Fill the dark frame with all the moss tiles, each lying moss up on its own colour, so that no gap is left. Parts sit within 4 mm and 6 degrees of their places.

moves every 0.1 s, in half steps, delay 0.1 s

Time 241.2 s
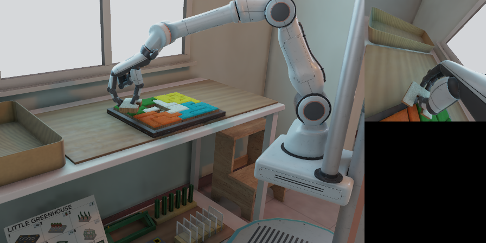C522 R452616588500600499401500510028t521541676i534590678m508590678r485561579l469560573e584525572

R522496517502536499500
R522496517502536499500
R522498517502536499500
R520498518502538499500
R520496518502538499500
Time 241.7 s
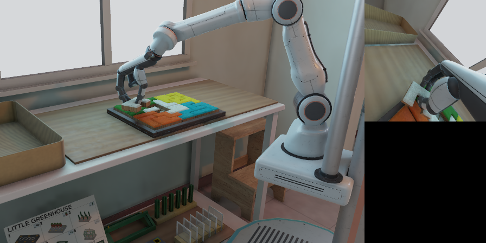C522 R457616593500600499410500544028t521541676i534590678m508590678r485561579l469560573e588523570

R521498520503538497500
R520498518503536497500
R520498518502536499500
R522498517502538499500
R522498517501538497500
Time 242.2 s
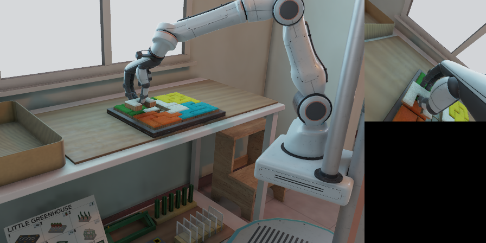C522 R462616598499600500431500573028t521541676i534590678m508590678r485561579l469560573e588523568

R520498518501536497500
R520498518501536497500
R520498518501538497500
R520498518499538498500
R521498520499538498500
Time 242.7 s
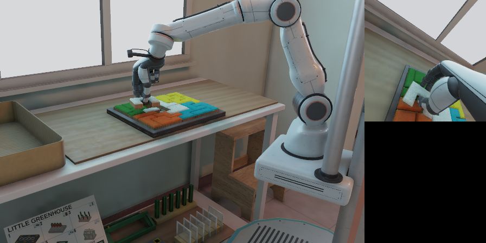C522 R467616602500600500461500592028t521541676i534590678m508590678r485561579l469560573e584525568

R521498520501536497500
R522498517501538497500
R522498517501538497500
R520500518501536497500
R520500518499536498500
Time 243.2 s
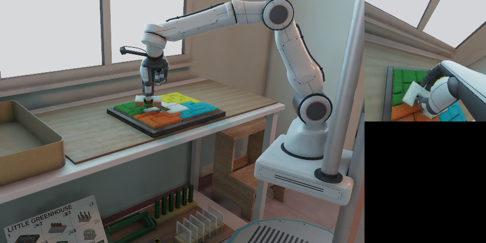C522 R472616607500600500496500600028t521541676i534590678m508590678r485561579l469560573e579528568

R520498518499538498500
R521498520499538498500
R520500518499538498500
R522500517499538498500
R522498517501538497500
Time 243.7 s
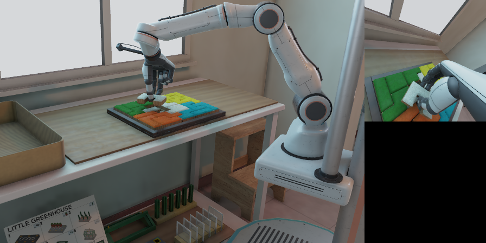C522 R476616612500600500531500595028t521541676i534590678m508590678r485561579l469560573e572532570

R520498518499536498500
R520500518500536500500
R520506518500536500500
R520514518499536498500
R517518515499530498500
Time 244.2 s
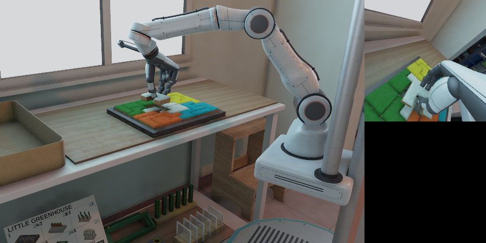C522 R481616617500600500562500579028t521541676i534590678m508590678r485561579l469560573e566536573

R513516510499520498500
R509514505500512500500
R505514502
R503510501
R503506501t501518495i498490497
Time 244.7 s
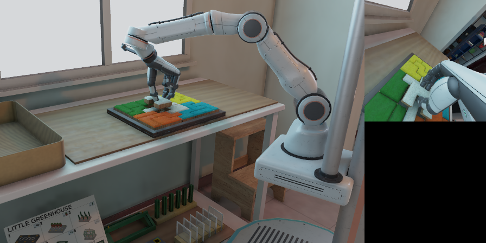C522 R484621619500600500575500566028t521541676i534590678m508590678r485561579l469560573e563540576

hold
hold
hold
R502506499
R502514499498498501500
R503514501
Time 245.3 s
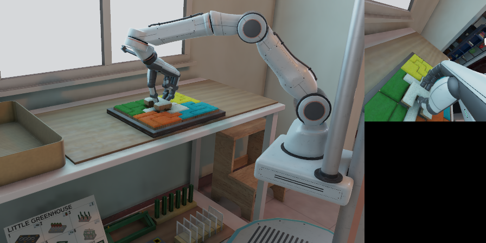C522 R484623619500600500575500567028t521541676i533590678m508590678r485561579l469560573e562540576

R503508501
R504506500
R504504500
R503502501
hold
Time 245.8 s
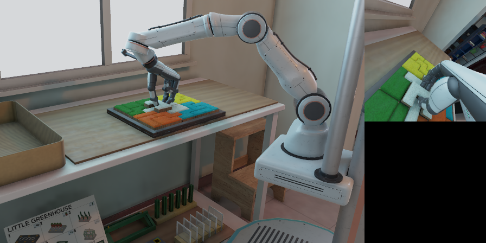C522 R484626619500600499574500567028t521541676i533590678m508590678r485561579l469560573e562540576

R502500499
hold
Rt500514497i499493498m500493498
Rt500505499i500498499m500498499
R503498501500498500500t500499500i500501500m500501500
Rt500499500i500501500m500501500
Rt500498500i500502500m500502500
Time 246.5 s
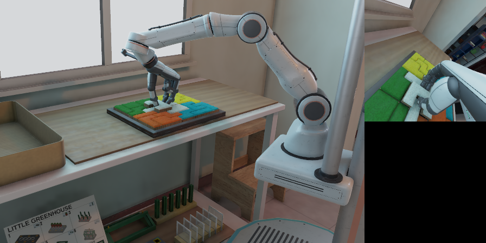C522 R484626619500600500574500568031t521539676i533592678m509591678r485561579l469560573e562540576

Rt500498500i500502500m500502500
Rt500496500i500504500m500504500
Rt500496500
Rt500496500
R502490499
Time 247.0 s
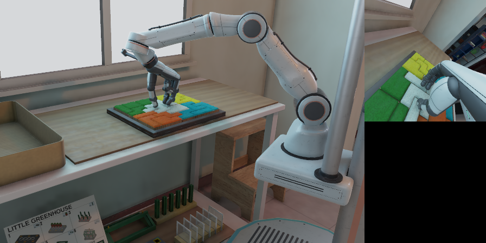C522 R484626619500600500573500568039t521535676i533596678m509595678r485561579l469560573e562540576

R502478499t501500500
R502464495t501502500i500501500m500502500r501499502l499500503
R506456487t500501500i500502500m500503500r501497509l500497507
R510462470500498500500t500494500i501508500m500508499r501498506l501495506
R514474454500496500500t500488500i501513500m500513499r500496506l502497507
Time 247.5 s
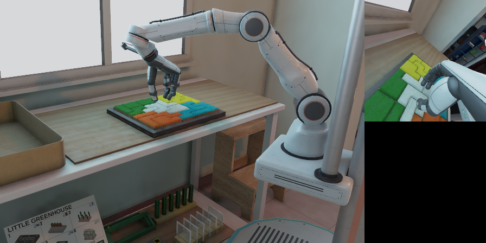C522 R484618617500600500573500568042t521535676i533597678m509598678r486559585l468558577e564539575

R517488433500494500500t500486500i500514500m500513500r500497505l501500502
R519496417499492498500i500509500l501500502
R522494408499490498500r500500503l501500503
R523488405500490500500r500501502
R524476407500492500500
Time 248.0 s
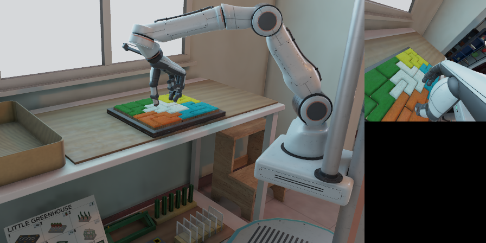C522 R489615596500600500568500573071t521520676i534612678m509612678r486556591l470555583e571533567

R524466407497492499500r499501502l500500501
R521464412497492499500
R521468421497492499500
R516474438497494499500
R512480454497496499500
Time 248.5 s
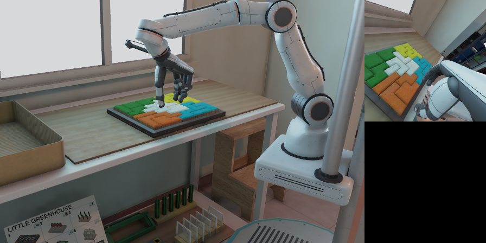C522 R495607572500600500562500578071t521520676i534613678m509612678r486557594l470556585e578528559

R509488473
R506494487
R503496497500500500500
hold
hold
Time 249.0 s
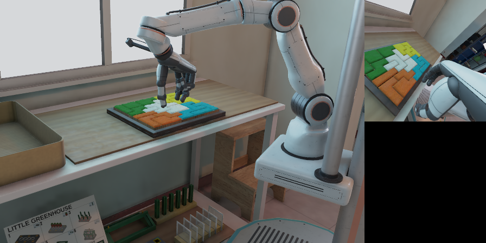C522 R496605567500600500561500579071t521520676i534613678m509612678r486557594l470556585e580527557

hold
hold
hold
hold
hold
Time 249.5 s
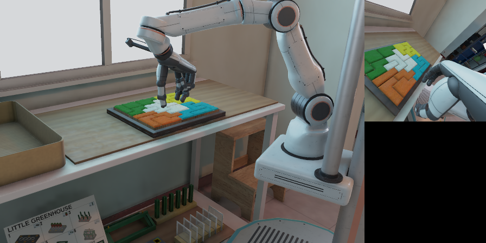C522 R496605567501600500561500579071t521520676i534613678m509612678r486557594l470556585e580527557

hold
hold
